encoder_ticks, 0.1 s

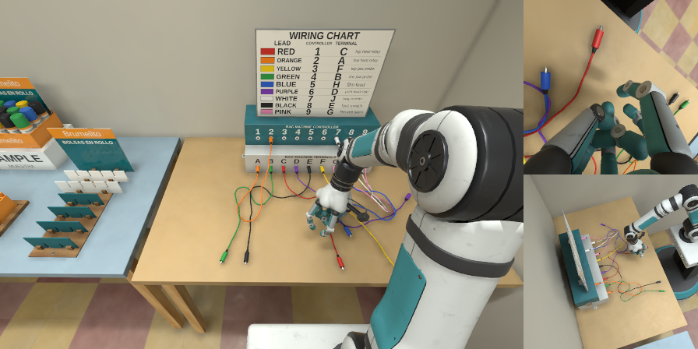R joints 7 14 120 12 62 -81, 442 1 917, -23 21 -95, 41 91 10, 28, tips 0 24 108, 27 -9 147, 17 23 147, 3 -12 124, 23 9 79. Torso joints 608. Base. Head 0 45. Camera 23 187 1557, 71 0 -71, 0 -100 0
2126,2208,3410,2182,2752,1130,28,0,24,108,27,-9,147,17,23,147,3,-12,124,23,9,79,608,0,0,2048,2049,2560

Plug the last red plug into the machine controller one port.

2111,2213,3431,2125,2747,983,35,0,28,100,27,-9,147,17,23,147,13,-16,112,20,7,92,608,0,0,2048,2048,2560
